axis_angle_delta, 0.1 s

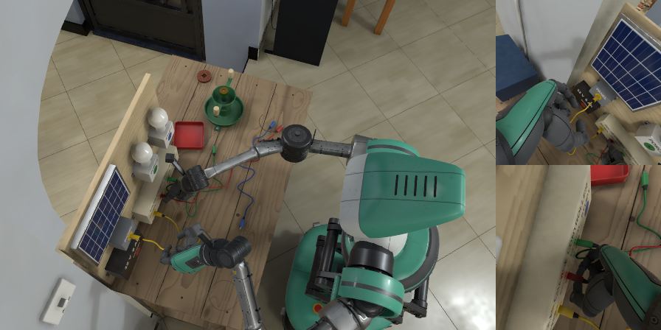R 739 52 59, 52 57 -63, 0 -74 -67, 1, tips 17 35 106, 19 57 109, 6 45 63, -10 43 56, -22 42 51. L 611 235 319, 57 -54 -62, -45 -84 31, 13, tips 17 -28 107, 17 -67 108, 6 -43 74, -10 -40 66, -21 -39 59. Base. Camera 382 490 1423, 9 -42 -90, -96 -28 4

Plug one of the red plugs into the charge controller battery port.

right position: 0.0 0.1 0.0; rotation: -0.36 -0.25 0.90 0.2; gripper: 0.1; thumb: 0.1 -0.2 0.0; index: 0.0 0.0 -0.2; middle: 0.0 0.0 0.5; ring: 0.0 -0.1 0.4; little: 0.0 -0.1 0.3
left position: -0.1 0.0 0.0; gripper: 1.2; thumb: 0.0 0.0 0.0; index: 0.0 0.0 0.0; middle: 0.0 0.0 0.0; ring: 0.0 0.0 0.0; little: 0.0 0.0 0.0
base: 0.0 0.0 0.0
